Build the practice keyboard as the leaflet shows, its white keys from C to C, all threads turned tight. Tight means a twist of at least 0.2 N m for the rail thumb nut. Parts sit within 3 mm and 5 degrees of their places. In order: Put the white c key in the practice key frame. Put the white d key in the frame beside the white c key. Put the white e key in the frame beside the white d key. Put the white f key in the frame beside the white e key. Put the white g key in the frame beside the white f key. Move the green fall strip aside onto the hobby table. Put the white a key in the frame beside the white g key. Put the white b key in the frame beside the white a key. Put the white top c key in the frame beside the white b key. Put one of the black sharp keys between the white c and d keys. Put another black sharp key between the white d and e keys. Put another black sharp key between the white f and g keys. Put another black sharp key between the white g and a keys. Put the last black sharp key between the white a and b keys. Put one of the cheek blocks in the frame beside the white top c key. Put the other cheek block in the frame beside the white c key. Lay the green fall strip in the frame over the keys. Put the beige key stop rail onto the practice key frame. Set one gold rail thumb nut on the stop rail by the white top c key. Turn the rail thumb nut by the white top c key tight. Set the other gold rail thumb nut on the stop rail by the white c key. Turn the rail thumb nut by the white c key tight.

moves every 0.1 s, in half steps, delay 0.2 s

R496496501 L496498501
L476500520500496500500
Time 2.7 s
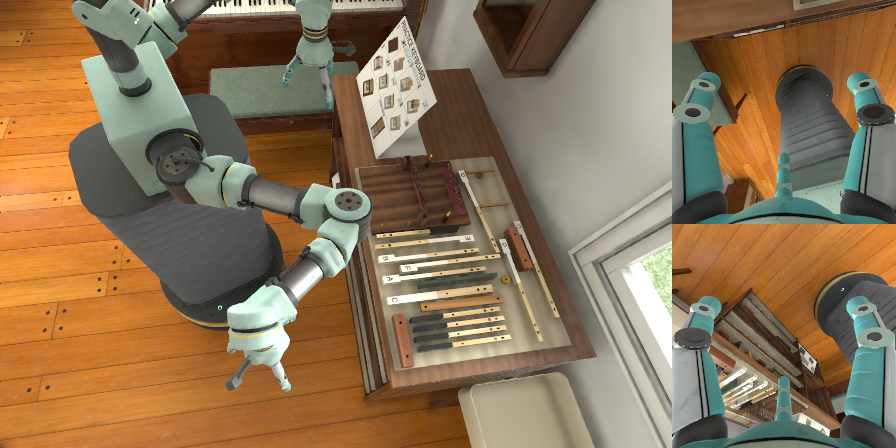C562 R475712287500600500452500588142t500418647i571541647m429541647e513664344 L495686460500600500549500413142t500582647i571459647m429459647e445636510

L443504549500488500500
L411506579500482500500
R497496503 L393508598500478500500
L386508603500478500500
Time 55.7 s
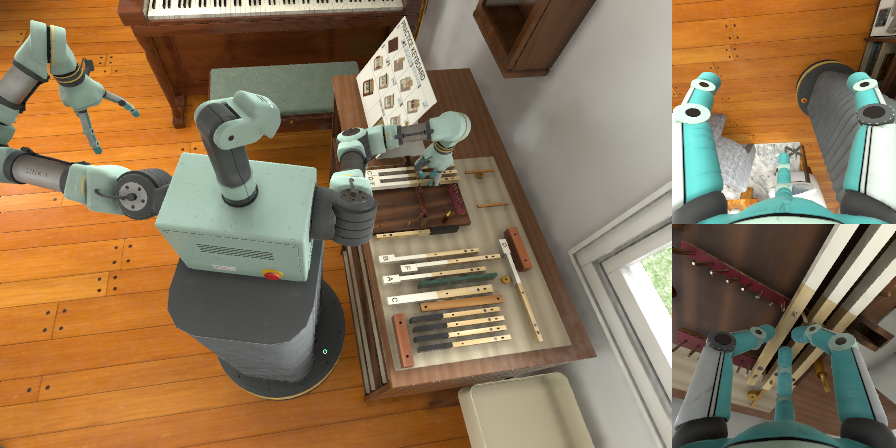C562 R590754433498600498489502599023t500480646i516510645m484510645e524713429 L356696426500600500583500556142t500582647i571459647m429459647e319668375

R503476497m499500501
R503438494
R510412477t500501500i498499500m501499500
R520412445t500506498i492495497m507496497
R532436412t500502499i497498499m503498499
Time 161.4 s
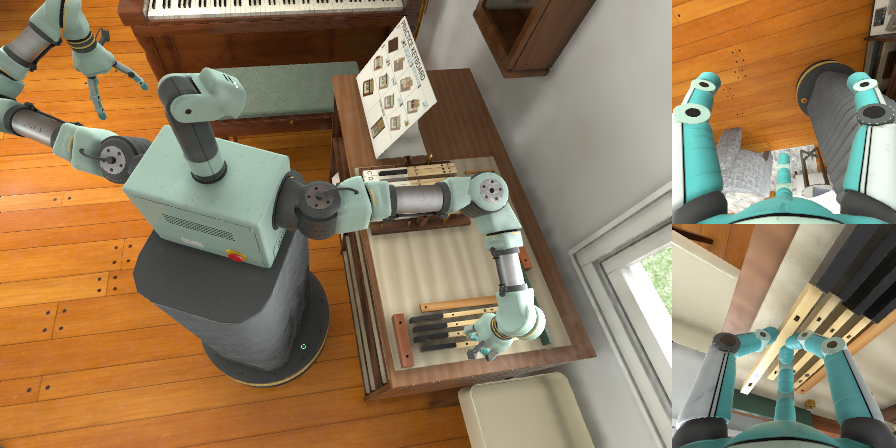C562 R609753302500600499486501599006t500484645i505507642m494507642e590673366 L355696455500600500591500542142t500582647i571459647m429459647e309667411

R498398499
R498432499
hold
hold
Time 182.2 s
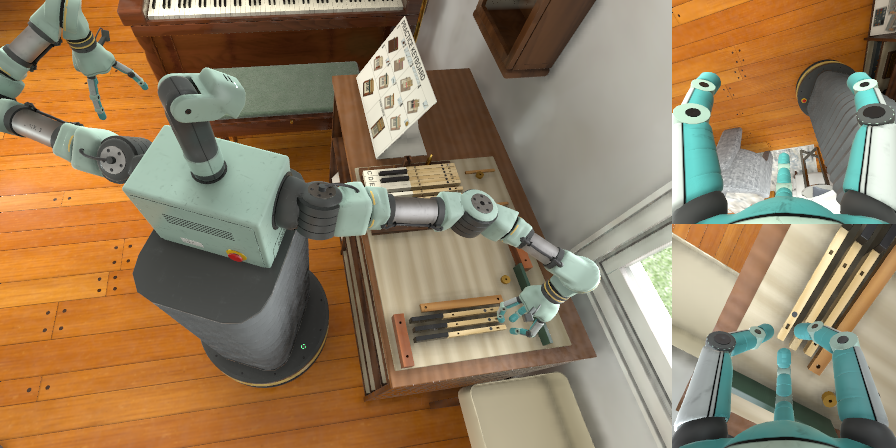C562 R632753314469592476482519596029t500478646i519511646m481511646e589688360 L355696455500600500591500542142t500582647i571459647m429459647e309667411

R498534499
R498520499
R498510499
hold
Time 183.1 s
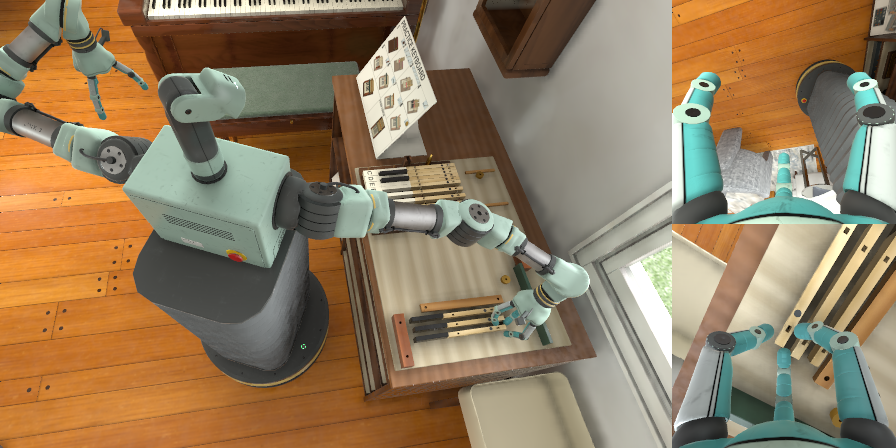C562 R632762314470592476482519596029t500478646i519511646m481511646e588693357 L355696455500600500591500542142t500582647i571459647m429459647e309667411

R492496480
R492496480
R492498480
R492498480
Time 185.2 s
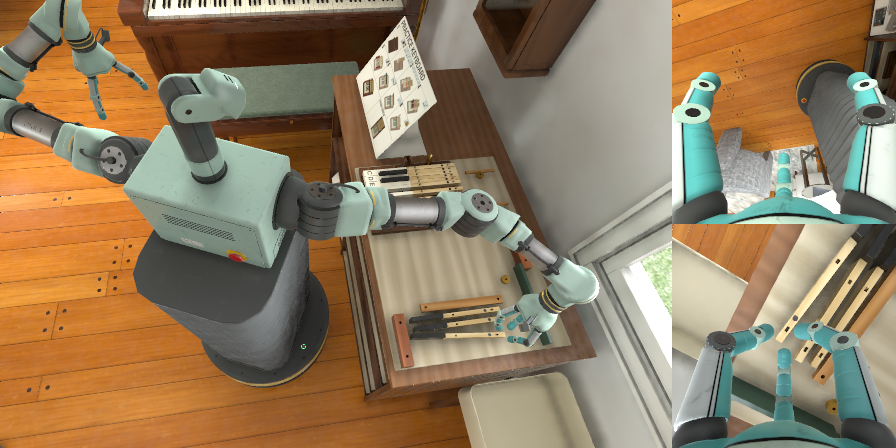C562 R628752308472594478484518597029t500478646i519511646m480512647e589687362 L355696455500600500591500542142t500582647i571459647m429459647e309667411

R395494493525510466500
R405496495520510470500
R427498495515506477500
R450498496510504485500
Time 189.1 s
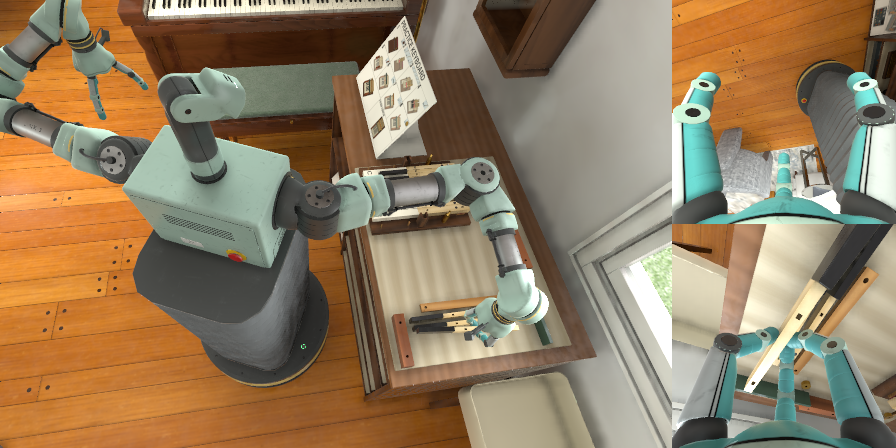C562 R606744309500600500497500600006t500485645i505507643m495507642e588674375 L355696455500600500591500542142t500582647i571459647m429459647e309667411

hold
hold
hold
R494498542
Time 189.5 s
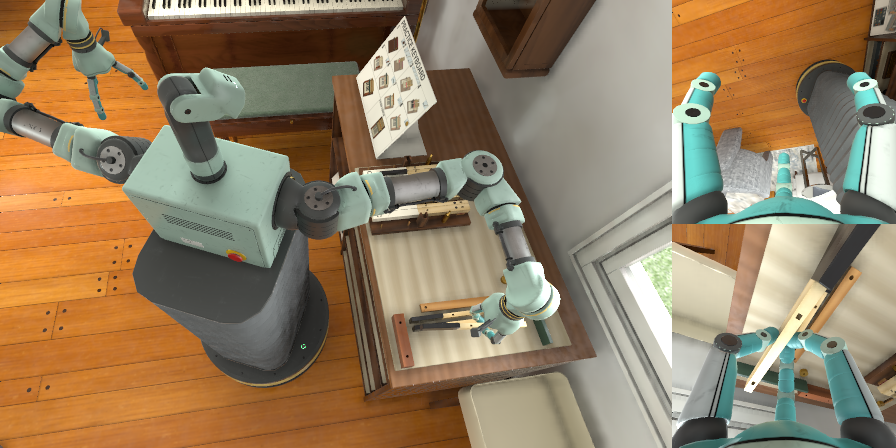C562 R606736308500600500497500600006t500485645i505507643m495507642e588670375 L355696455500600500591500542142t500582647i571459647m429459647e309667411

R489498586498498499500
R484496626498496499500
R479496642497496501500
R477496645499496502500
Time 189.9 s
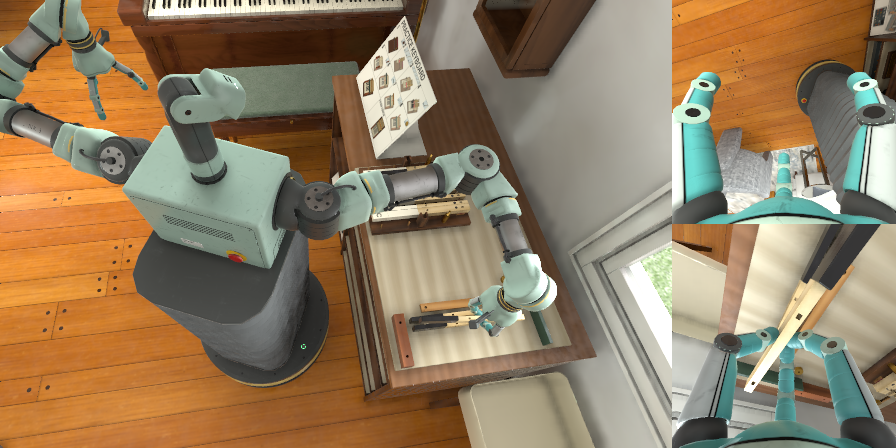C562 R605736318500600500496500600006t500485645i505507643m495507642e584670384 L355696455500600500591500542142t500582647i571459647m429459647e309667411

R478498643499496502500
R479498642
R479498642499496502500
R479498642499496502500
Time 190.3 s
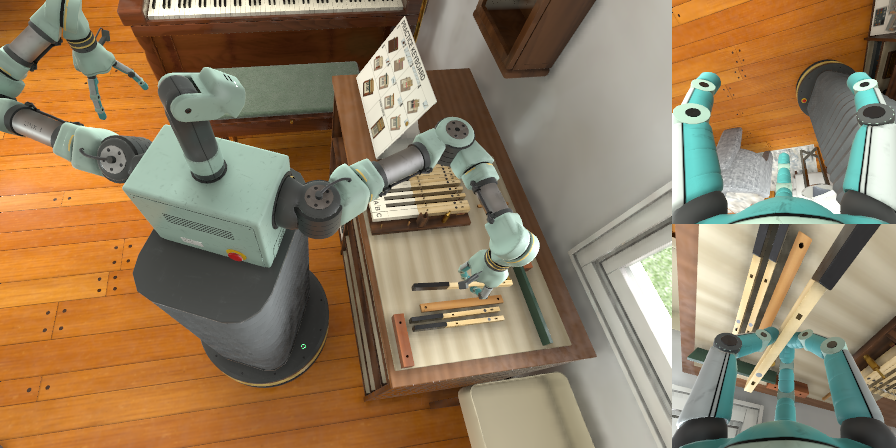C562 R603735338500600498494502600006t500485645i505507643m495507642e576671400 L355696455500600500591500542142t500582647i571459647m429459647e309667411

R480498644499496502500
R480498644499496502500
R480498644
R481498643499496502500
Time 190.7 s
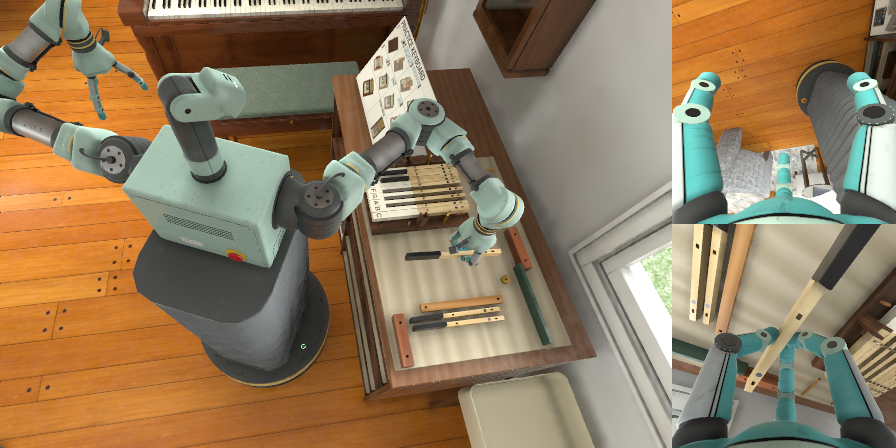C562 R600735360499600497492503600006t500485645i505507643m495507642e562673417 L355696455500600500591500542142t500582647i571459647m429459647e309667410

R481498643
R481500643500496500500
R481500643500496500500
R480500644500496500500
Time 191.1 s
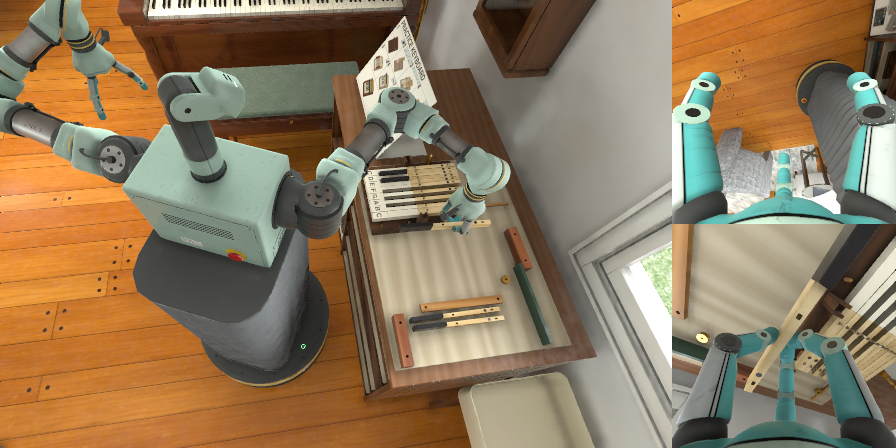C562 R597735383499600496490504599006t500485645i505507643m495507642e547676429 L354696455500600500591500542142t500582647i571459647m429459647e309667410

R481498643499496502500
R481500643499496502500
R481504638499496502500
R484520619
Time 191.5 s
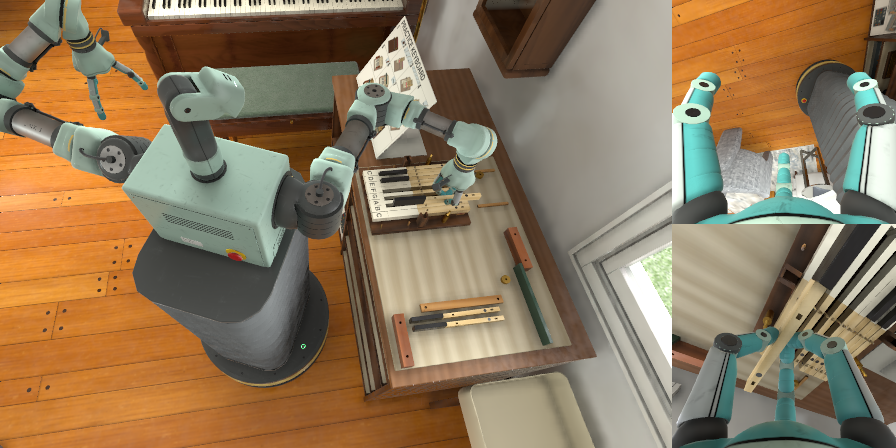C562 R594736406499600495488504599006t500485645i505507643m495507642e533679435 L354696455500600500591500542142t500582647i571459647m429459647e309667410

R486542594500498500500
R492564557e478554497
R496574528
R499558509
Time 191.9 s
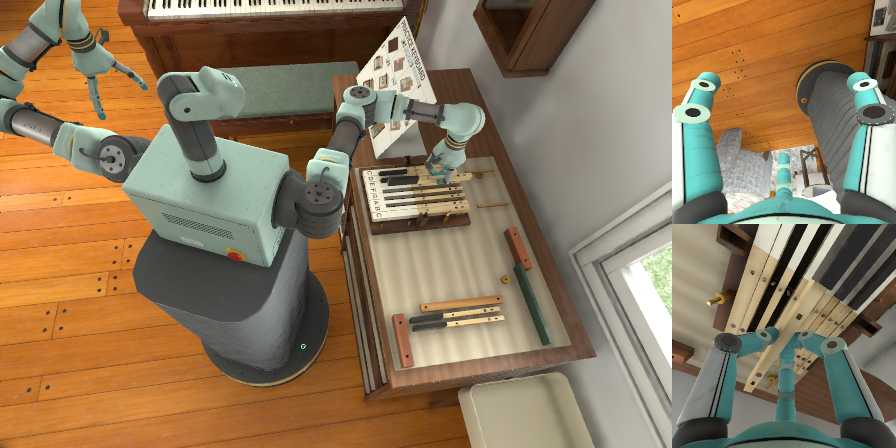C562 R592739424498600494487506599006t500485645i505507643m495507642e525684437 L354696455500600500591500542142t500582647i571459647m429459647e309667410

hold
R501512498
hold
hold
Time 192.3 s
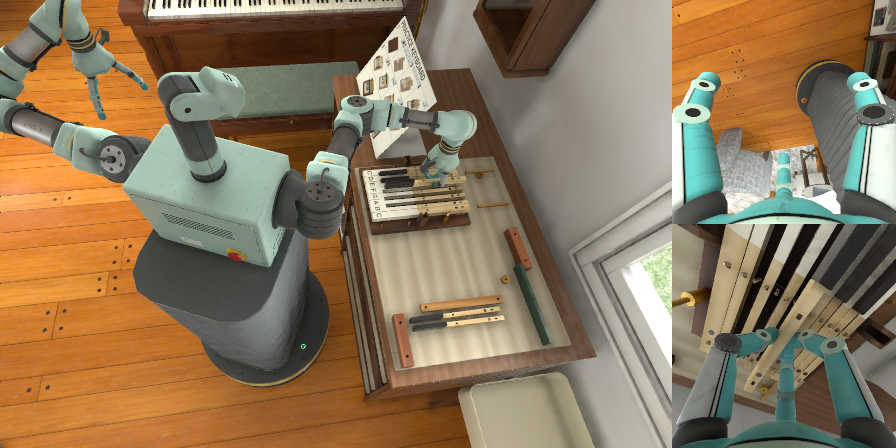C562 R592748427498600494487505599006t500485645i505507643m495507642e523691436 L354696455500600500591500542142t500582647i571459647m429459647e309667410

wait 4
R503498495
hold
hold
hold
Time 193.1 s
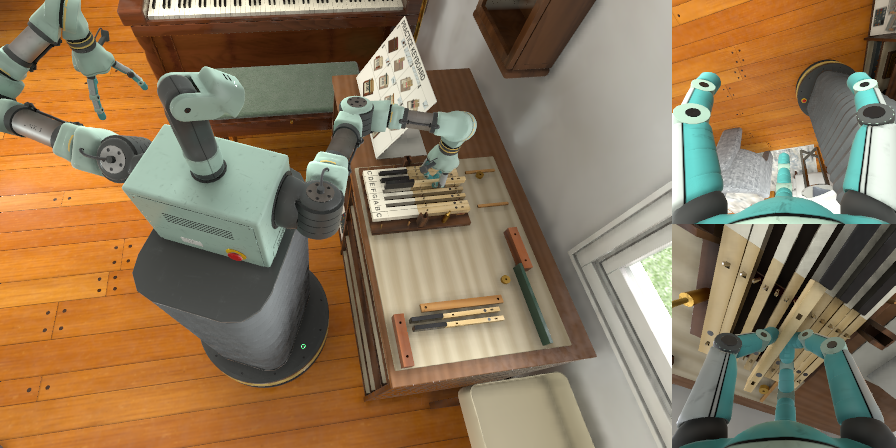C562 R592748426499600495487505599006t500485645i505507643m495507642e523692436 L354696455500600500591500542142t500582647i571459647m429459647e309667410

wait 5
R501502498
R499504497503498499500
R499506497
R499508497
R501514498
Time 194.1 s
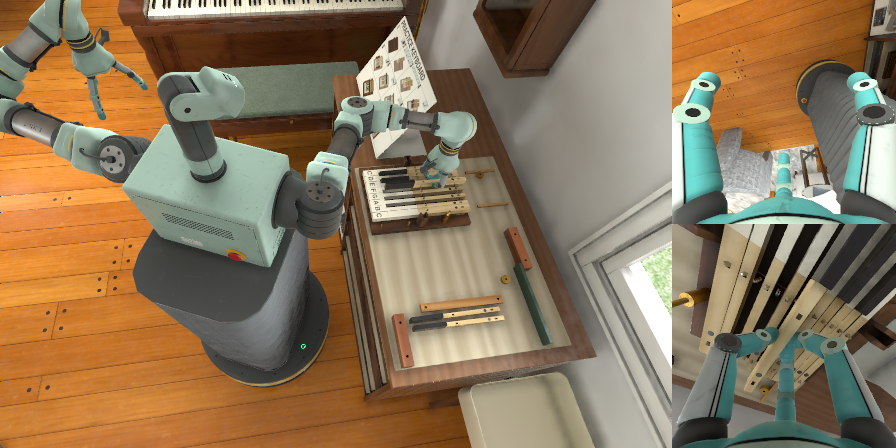C562 R592749426499600495486505599006t500485645i505507643m495507642e523692436 L354696455500600500591500542142t500582647i571459647m429459647e309667410

R501518498
R501522498
R502516497
hold
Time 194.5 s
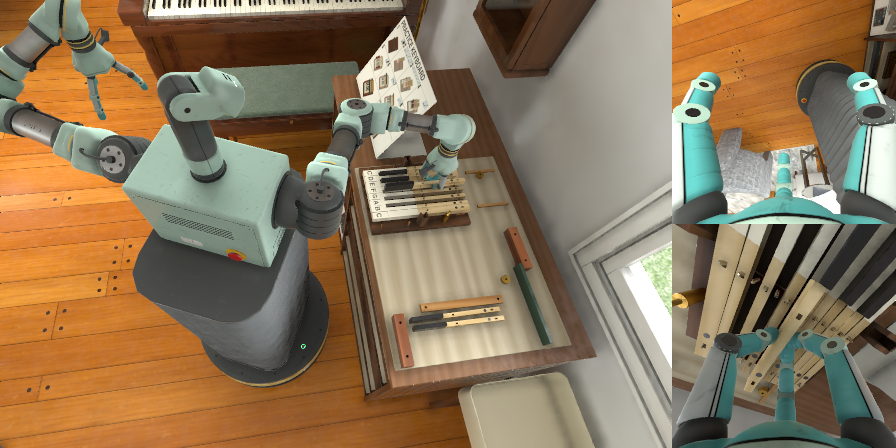C562 R592751426499600496486504599006t500485645i505507643m495507642e523694436 L354696455500600500591500542142t500582647i571459647m429459647e309667410

hold
hold
hold
Rt500513493i488491491m512491491
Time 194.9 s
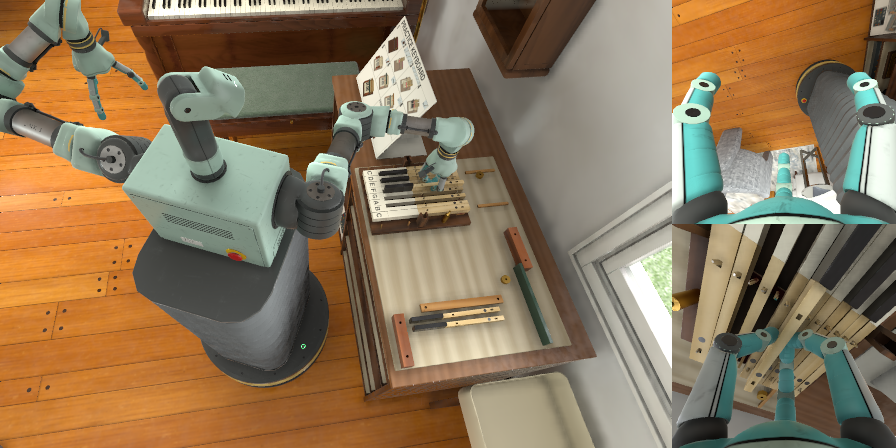C562 R592753426499600496486504599006t500485645i505507643m495507642e523695435 L354696455500600500591500542142t500582647i571459647m429459647e309667410

Rt500500499i499500500m501500500
Rt500499500i501501500m499501500
Rt500498500i502501500m498501500
Rt500498500i502501500m498501500
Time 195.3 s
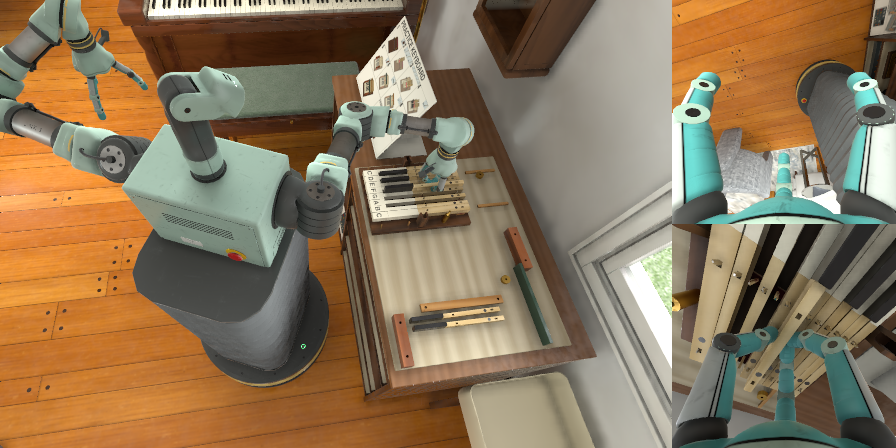C562 R592753426499600496486504599009t500483646i506508643m494508643e523695435 L354696455500600500591500542142t500582647i571459647m429459647e309667410

hold
Ri504501501m496501501
Rt500499500i506501502m494501502
Rt500499501i507501502m493501503
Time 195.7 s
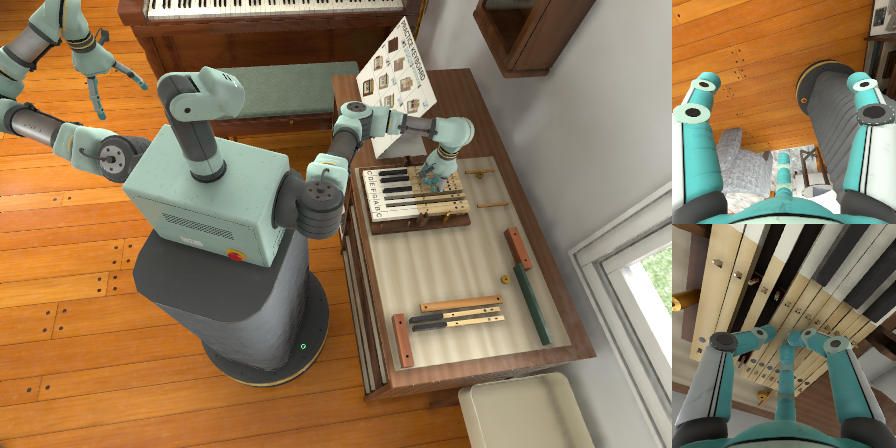C562 R592753426499600496486504599014t500481646i509509644m491509643e523695435 L354696455500600500591500542142t500582647i571459647m429459647e309667410

Rt500499501i506501502m494501502
Rm495500501
Rt500499500m496500501
R499500497i502500501m497501501
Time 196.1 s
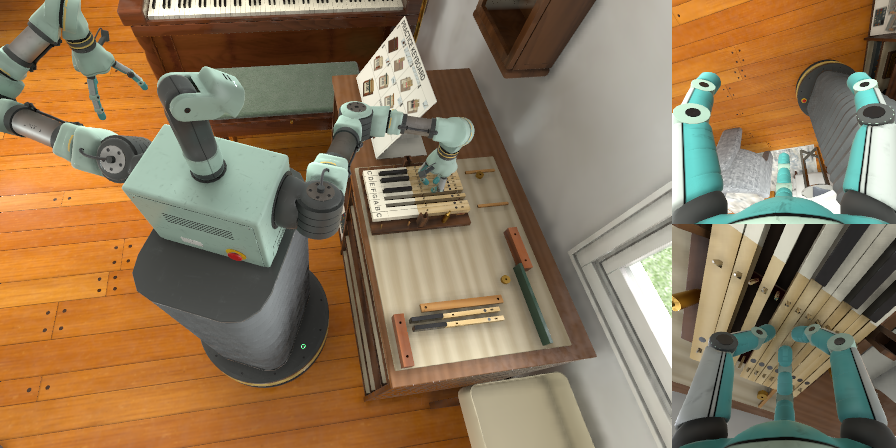C562 R592753426499600496486504599022t500480647i515510646m485510645e523695435 L354696455500600500591500542142t500582647i571459647m429459647e309667410

Ri503500501m497501501
hold
R502476497m497501502
R505434492i503501501
R515410469i501501500
R531414434m501500499
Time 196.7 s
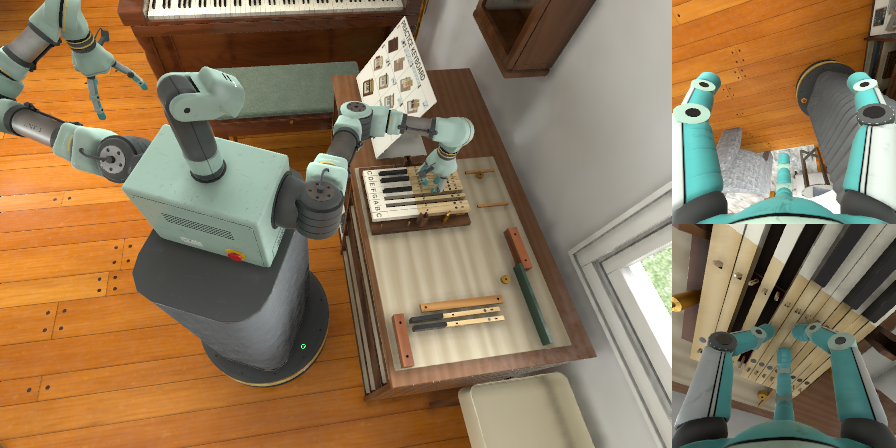C562 R592752426499600496486504599027t500479646i518510647m481511647e523693436 L354696455500600500591500542142t500582647i571459647m429459647e309667410

R545444398502502501500i499500500
R558472375
R564488365
R564496362
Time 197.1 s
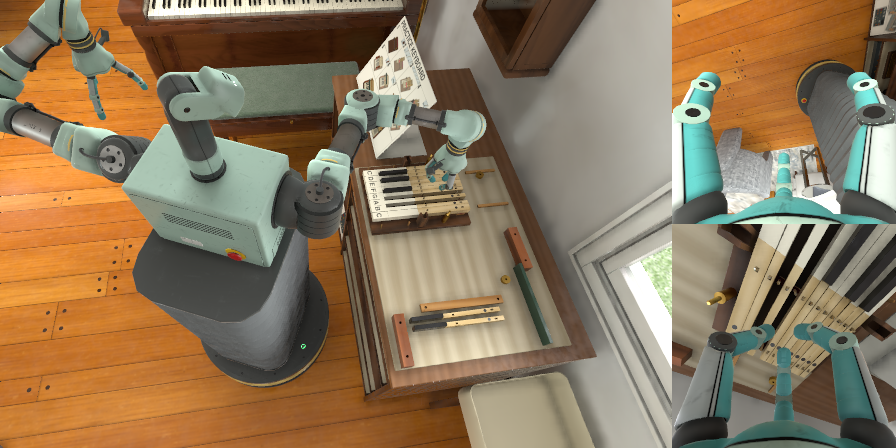C562 R596740416499600496486504599027t500479646i519511647m482511646e531684435 L354696455500600500591500542142t500582647i571459647m429459647e309667410

R564496362501500498500
R564498362
R564500362
R565502361501500498500
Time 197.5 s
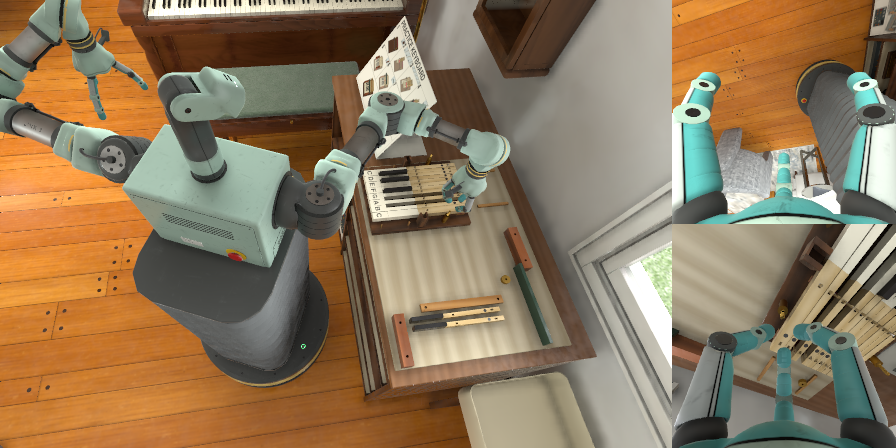C562 R605739398499600497486503599026t500479646i518511647m482511646e543682430 L355696455500600500591500542142t500582647i571459647m429459647e309667410

R563508360
R563512360503500499500
R562516361
R563520364
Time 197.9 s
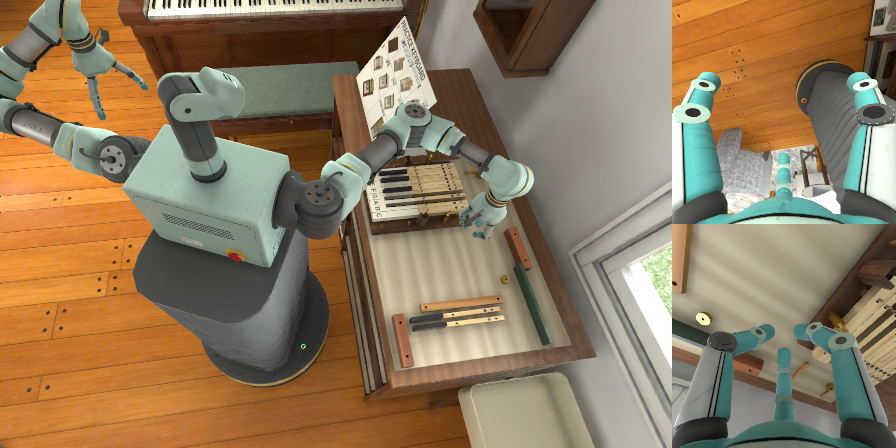C562 R615740377499600498486502599026t500479646i518511647m482511646e559681419 L354696455500600500591500542142t500582647i571459647m429459647e309667410

R563522364
R563522364501500498500
R563524364
R561524363
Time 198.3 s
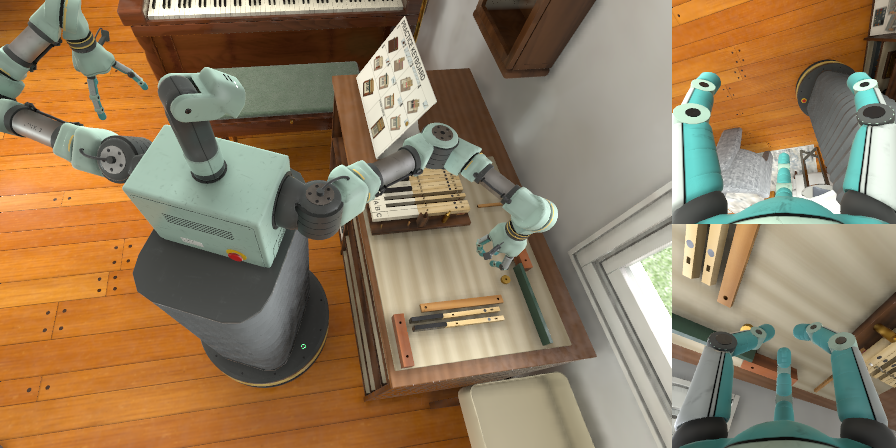C562 R624743356499600499486501599026t500479646i518511647m482511646e573682403 L355696455500600500591500542142t500582647i571459647m429459647e309667410

R559522369501500498500
R556520379502500497500
R544514400
R532510425
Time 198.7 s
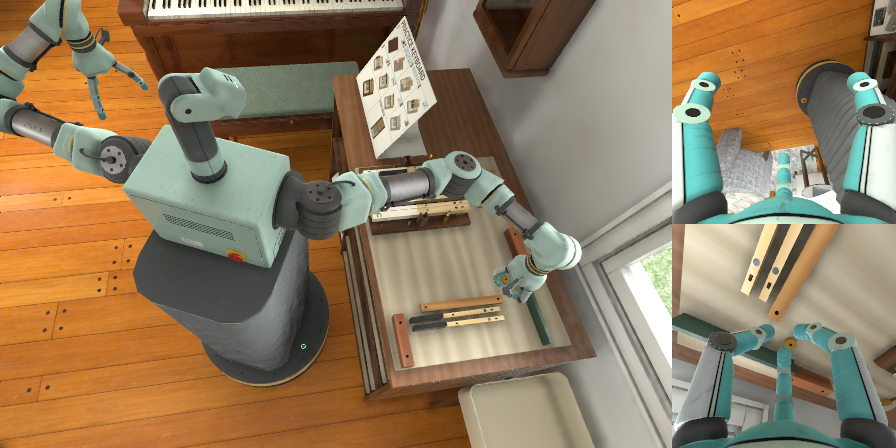C562 R634747335499600499486501599026t500479646i518511647m482511646e584685383 L355696455500600500591500542142t500582647i571459647m429459647e309667410

R519504453
hold
hold
R501498496
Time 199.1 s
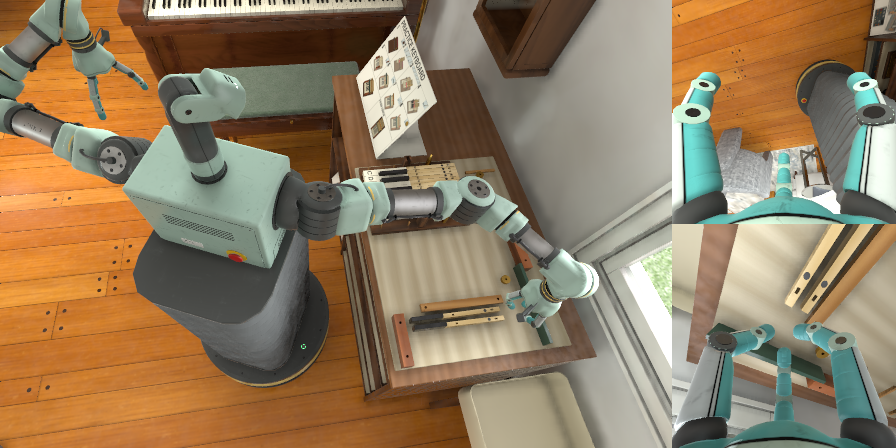C562 R640750322500600500486500599026t500479646i518511647m482511646e588686368 L355696455500600500591500542142t500582647i571459647m429459647e309667411

hold
hold
hold
hold
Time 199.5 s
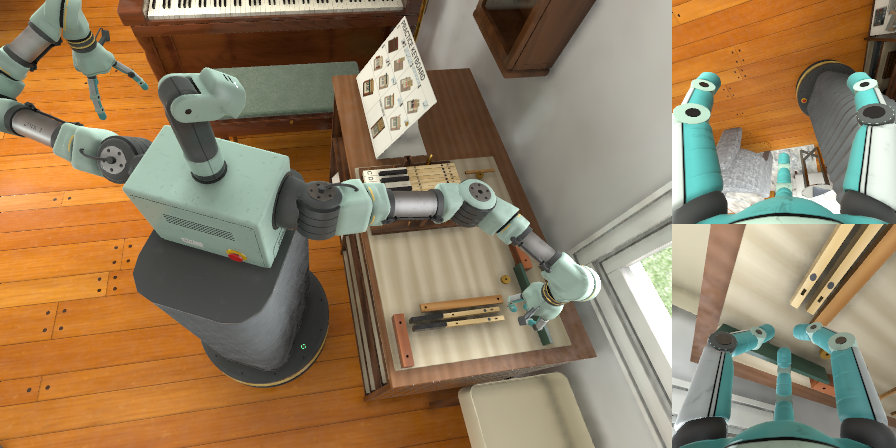C562 R641750320500600500486500599026t500479646i518511647m482511646e588686366 L355696455500600500591500542142t500582647i571459647m429459647e309667411

hold
hold
R496498499
hold
R494498501
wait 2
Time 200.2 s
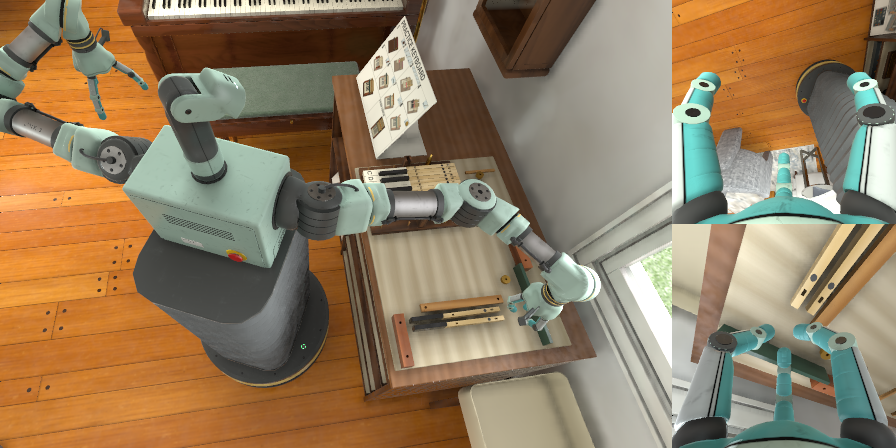C562 R641750320500600500486500599026t500479646i518511647m482511646e588686366 L355696455500600500591500542142t500582647i571459647m429459647e309667411

R498496499
hold
hold
R500528500
R501556503500502500500
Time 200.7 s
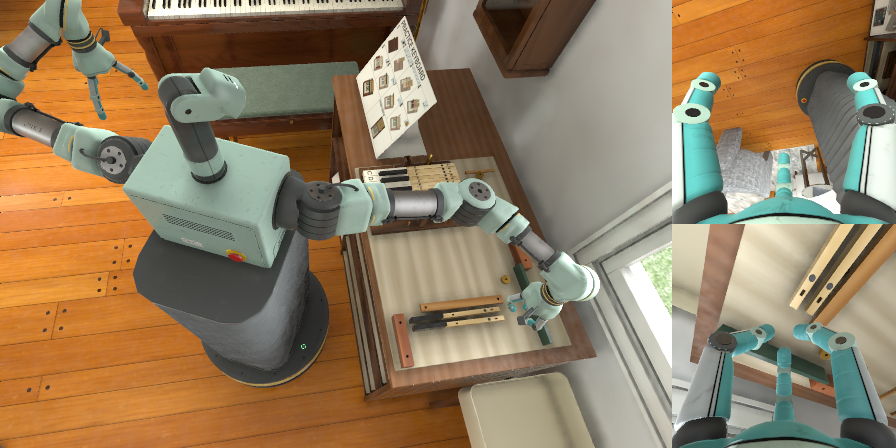C562 R640750321500600500486500599026t500479646i518511647m482511646e588686367 L355696455500600500591500542142t500582647i571459647m429459647e309667411

R499574504
R501570503
R499554502
R500540500
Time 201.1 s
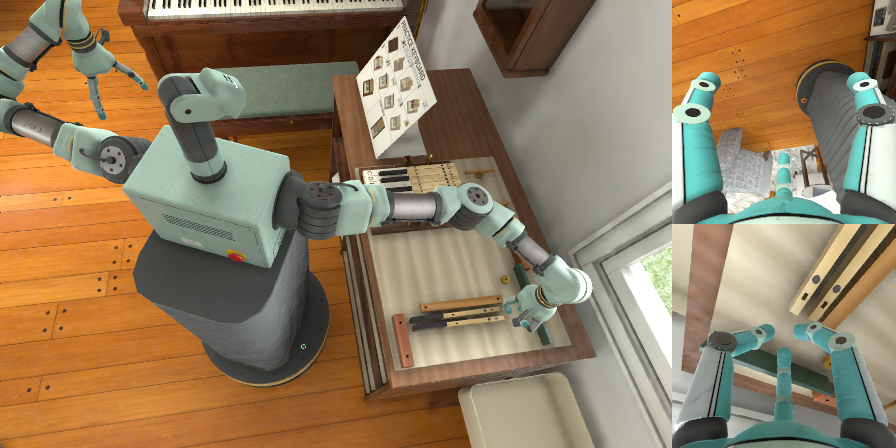C562 R641758321500600500487500599026t500479646i518511647m482511646e588689366 L355696455500600500591500542142t500582647i571459647m429459647e309667411

R498522499
R498510499
hold
hold
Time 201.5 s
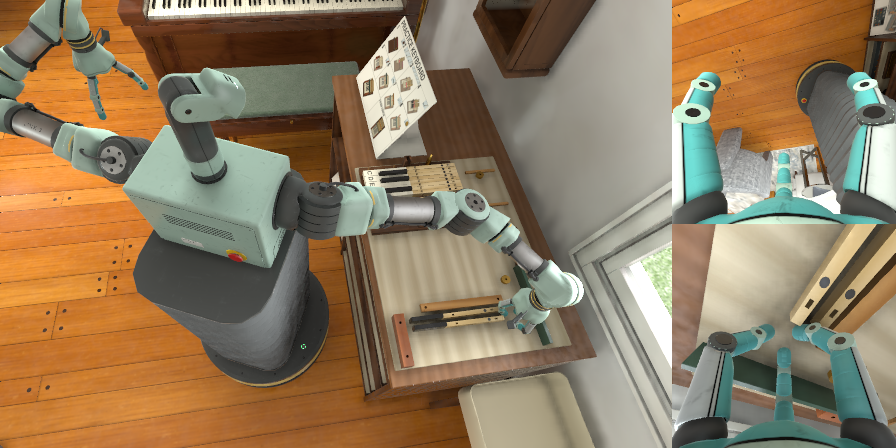C562 R641764321500600500487500599025t500479646i516510646m482511646e587693365 L355696455500600500591500542142t500582647i571459647m429459647e309667411

Ri503502501
Ri504502501
hold
Ri505503501
Ri505503502
R495500492
R493500486
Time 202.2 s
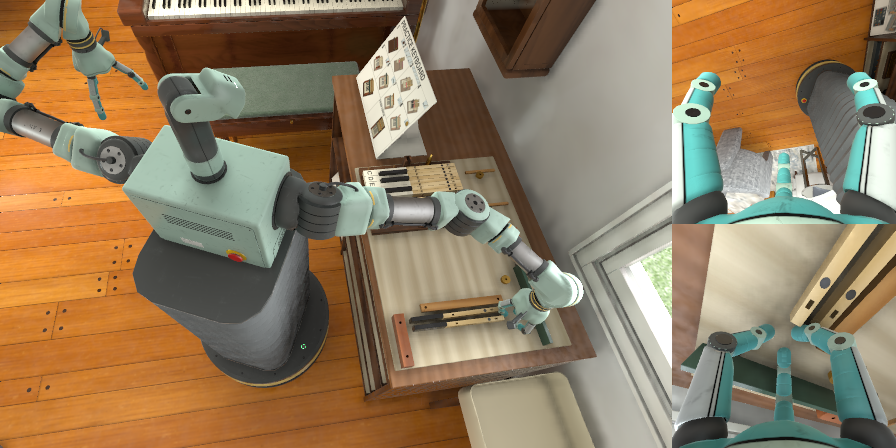C562 R641764321500600500487500599026t500479646i518510646m482511646e587694364 L355696455500600500591500542142t500582647i571459647m429459647e309667411

R492500480i503502501
R491498477
R490496475i499499500
R490496475
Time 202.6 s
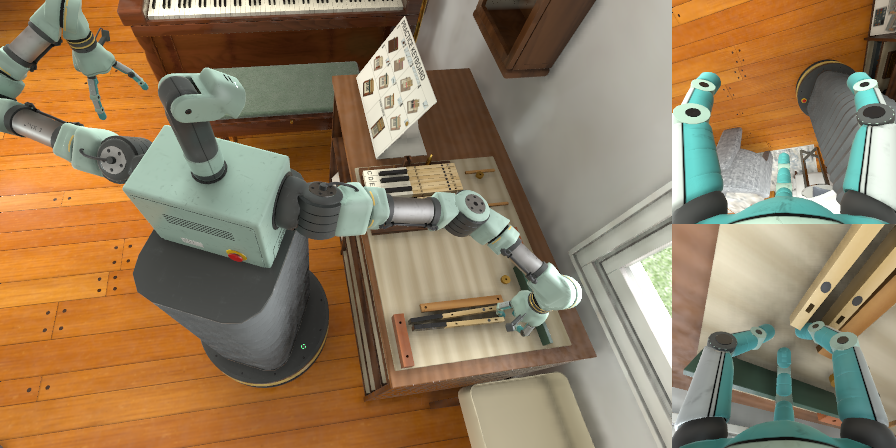C562 R640765319500600500487500599028t500479646i520512647m482511646e587694364 L355696455500600500591500542142t500582647i571459647m429459647e309667411

R490496475i498498499
R491496477
R492494483
R495488492
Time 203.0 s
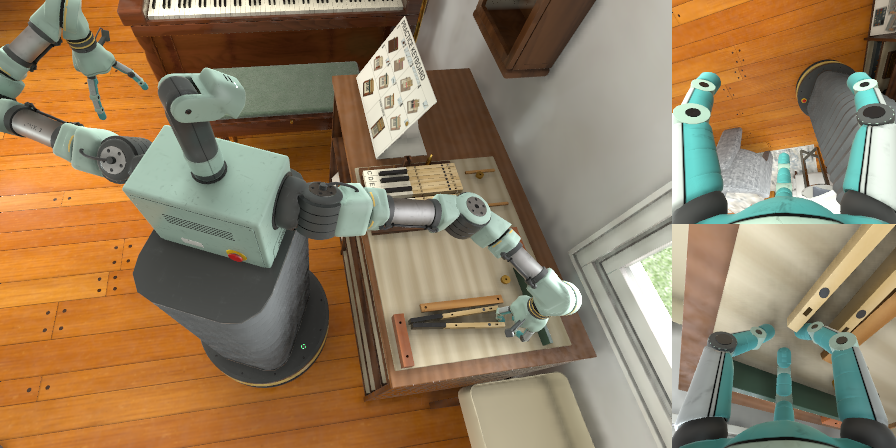C562 R639765316500600500487500599027t500479646i519511647m482511646e587694362 L355696455500600500591500542142t500582647i571459647m429459647e309667411

R498472496
R498458499
R498446499
R498444499
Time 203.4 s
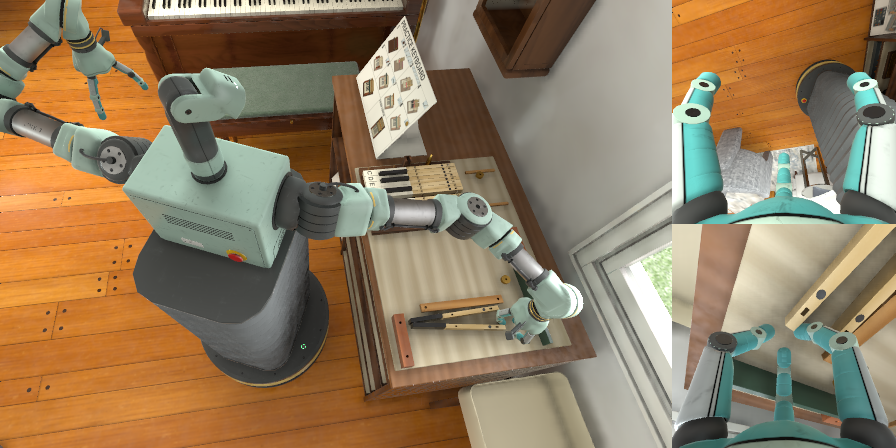C562 R638763314500600500487500599027t500479646i519511647m482511646e588693362 L355696455500600500591500542142t500582647i571459647m429459647e309667411

R498458499
R498474499
hold
hold
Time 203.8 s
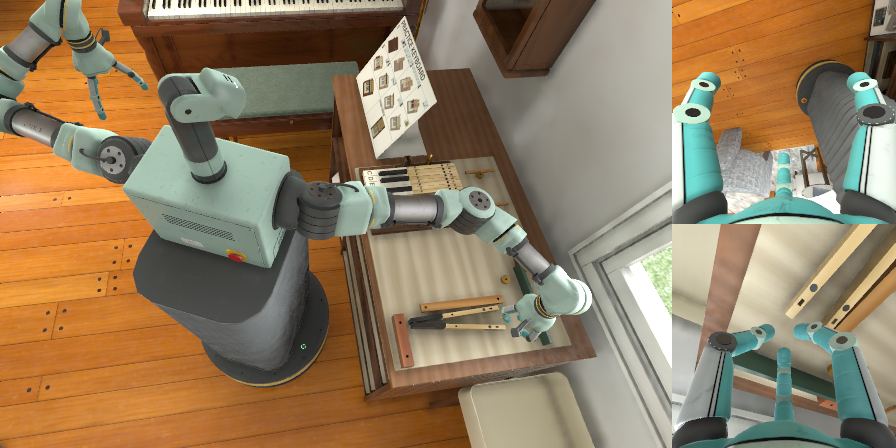C562 R638755314500600500487500599027t500479646i519511647m482511646e588689363 L355696455500600500591500542142t500582647i571459647m429459647e309667411

hold
hold
R475478498502502501500t500499500i501501500m499500500
R449462498502504501500
R417462498500508500500t500499500
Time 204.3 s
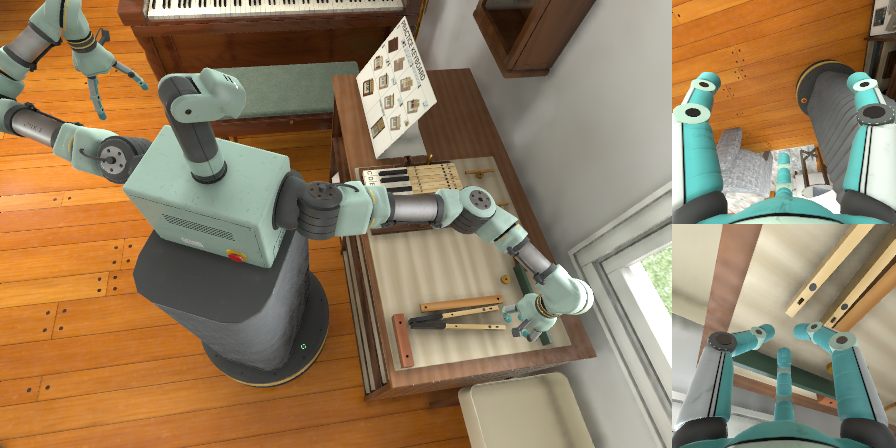C562 R638755314500600500487500599027t500479646i519511647m482511646e588688363 L355696455500600500591500542142t500582647i571459647m429459647e309667411

R397474500500508500500
R386486499500510500500
R382494497500510500500
R388496496
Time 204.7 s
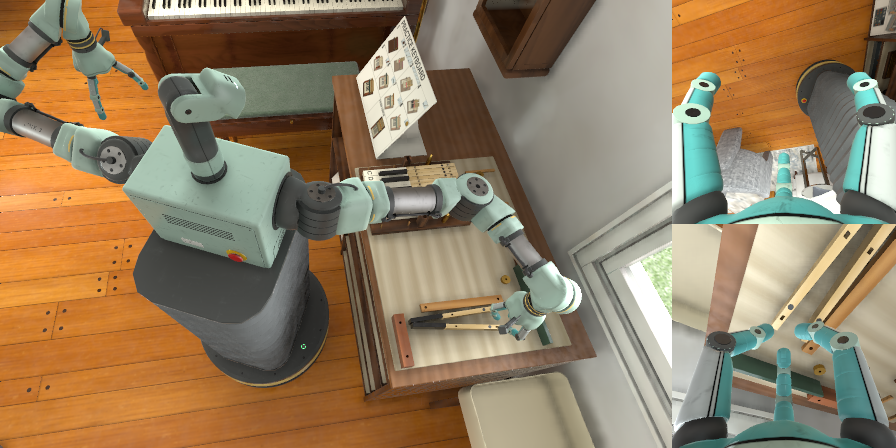C562 R624750315501600500491500600029t500478646i520511647m481511646e587685373 L355696455500600500591500542142t500582647i571459647m429459647e309667411

R398498495501508503500
R420498498501506503500
R443500499
R467500500
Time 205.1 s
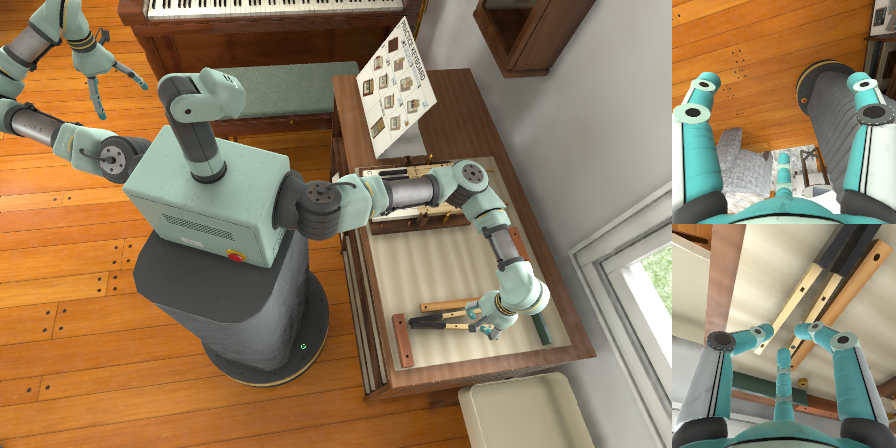C562 R610750314501600500495500600029t500478646i520511647m481511646e585684379 L355696455500600500591500542142t500582647i571459647m429459647e309667411

hold
hold
hold
hold
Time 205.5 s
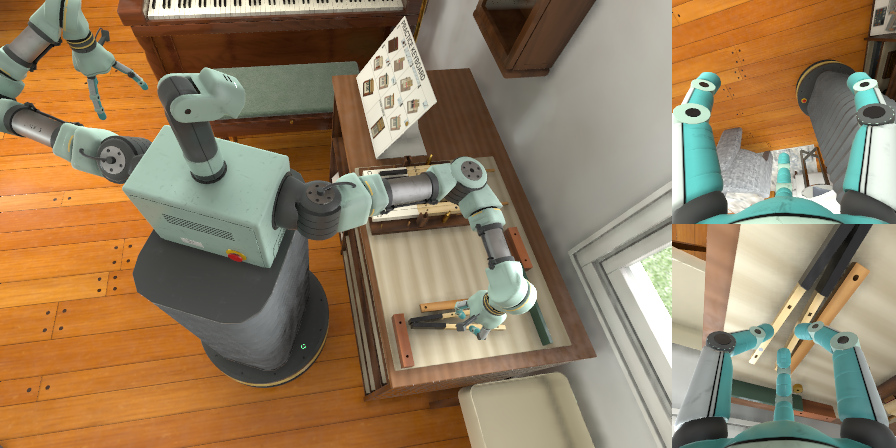C562 R604750314500600500497500600029t500478646i520511647m481511646e585683381 L355696455500600500591500542142t500582647i571459647m429459647e309667411

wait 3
R508530498500506500500
R514560500500508500500
R514576500500508500500
R510570499
R503554499
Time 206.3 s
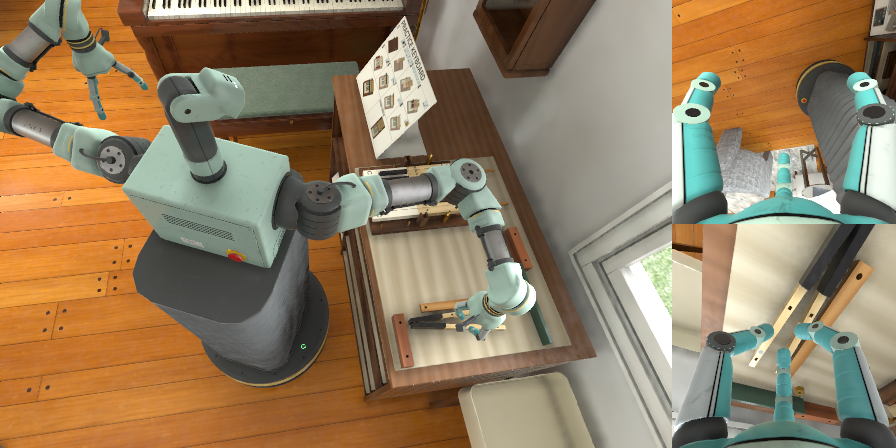C562 R605753314500600500499500600029t500478646i520511647m481511646e585686380 L355696455500600500591500542142t500582647i571459647m429459647e309667411

R501540498
R498524499
hold
hold
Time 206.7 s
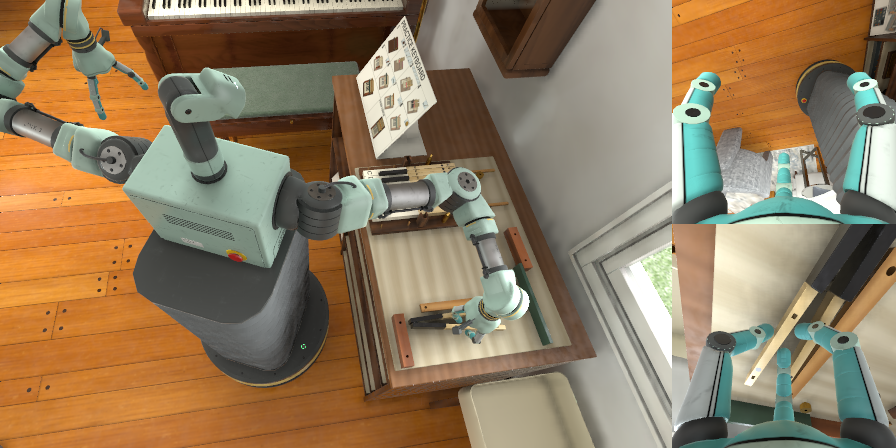C562 R606763315500600500501500600029t500478646i520511647m481511646e584692379 L355696455500600500591500542142t500582647i571459647m429459647e309667411

hold
Rt500504500i497499500m503498500
Rt500512500i490495500m510494500
hold
Rt500505497i493497496m507496496
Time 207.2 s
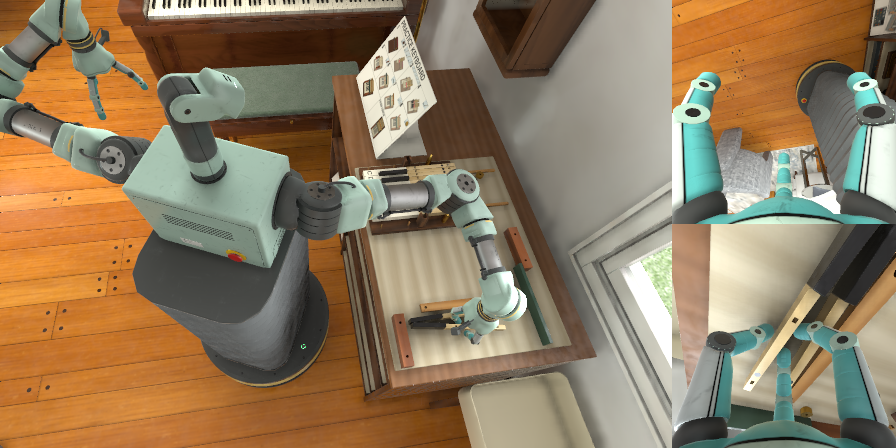C562 R606765314500600500501500600025t500480647i518510646m482510646e584693379 L355696455500600500591500542142t500582647i571459647m429459647e309667411

Rt500514490i485489488m516489487
Rt500522484i477484480m524484479
R499496497t500524485m520484483
R499490497t500525484i483484485m516484485
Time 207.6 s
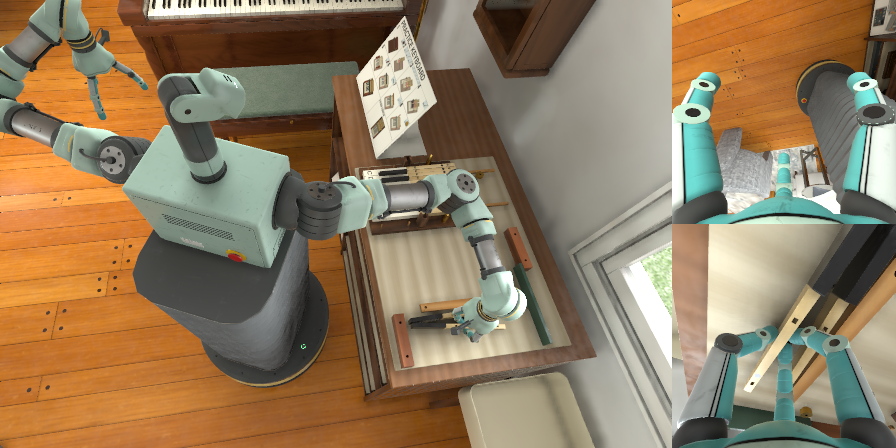C562 R606765315500600500501500600010t500484646i509507644m491507644e583693379 L355696455500600500591500542142t500582647i571459647m429459647e309667411

R499478497t500523486i480485483m519485483
R498448499
R498420499i480485482
R498396499
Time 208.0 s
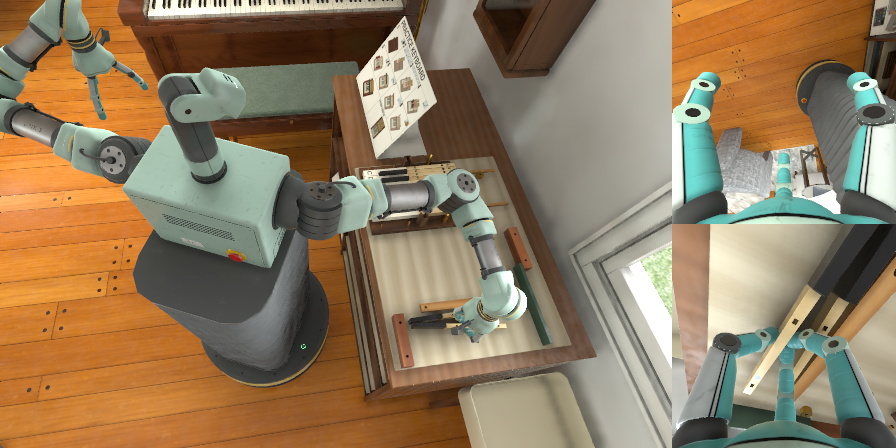C562 R606764315500600500501500600007t500485645i506507642m495507642e584693379 L355696455500600500591500542142t500582647i571459647m429459647e309667411

R499384497
R499380497
R498384496
R497414498
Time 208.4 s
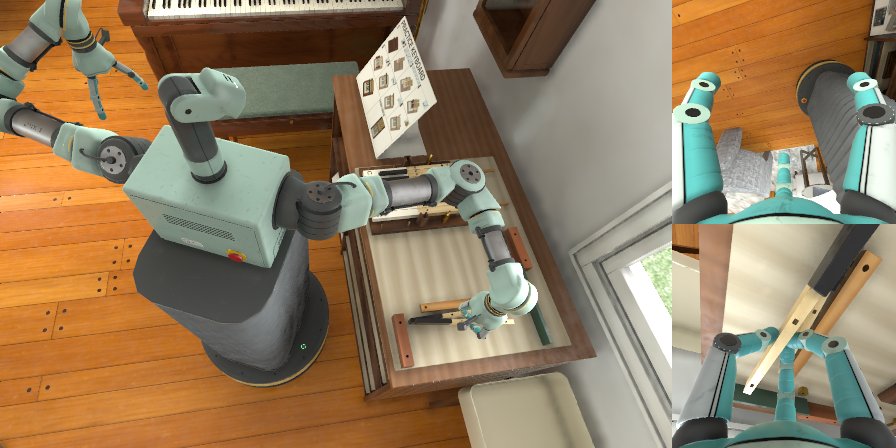C562 R606751315500600500500500600007t500485645i506507642m495507642e585685381 L355696455500600500591500542142t500582647i571459647m429459647e309667411

hold
R498478499
hold
hold
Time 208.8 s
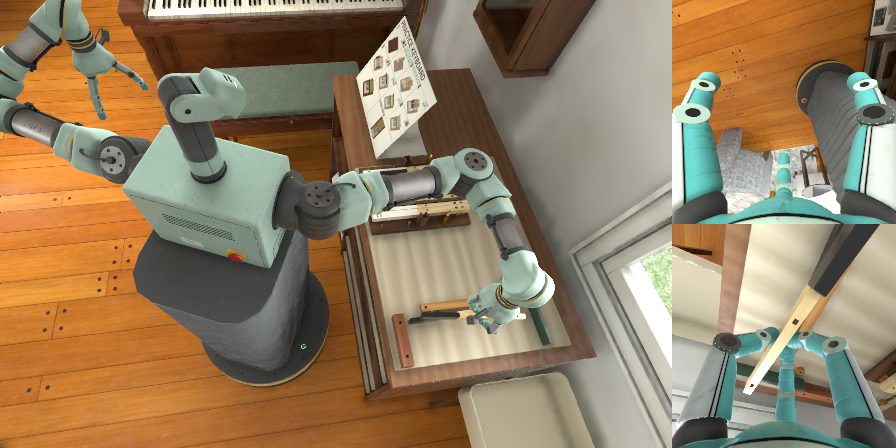C562 R606736314500600500501500600007t500485645i506507642m495507642e586676381 L355696455500600500591500542142t500582647i571459647m429459647e309667411

hold
R494498542500498500500
R487498585
R481498624497496501500
